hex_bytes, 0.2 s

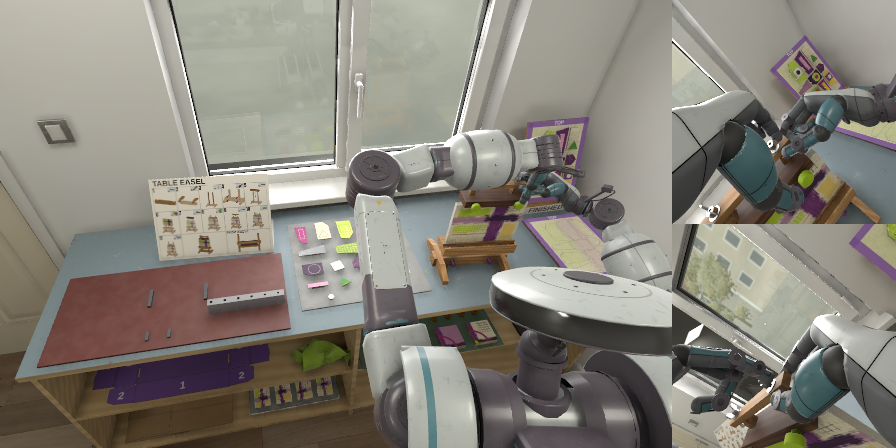R 610 751 1046, -100 4 4, 4 -3 100, 9, tips 23 37 152, 24 77 154, 9 56 78. L 592 721 991, 5 99 16, -33 17 -93, 50, tips 21 -11 153, 21 -108 154, 9 -54 92. Base. Camera 1112, 1 67 75, 100 -2 0

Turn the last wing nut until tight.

800800800800800800FFF8008008008008008008008008007968897EC80080080097A80080080080380E7FD800800800800800800
